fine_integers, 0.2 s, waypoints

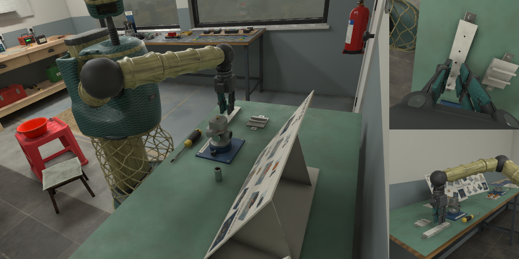R 641 -53 58, 0 0 -100, 100 -3 0, 20. Camera 1047 -978 574, -46 73 -51, 88 46 -13
64128,-5313,5847,-22525,-21858,11,2030

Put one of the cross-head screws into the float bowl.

64143,-5349,4625,-22527,-21856,14,2032
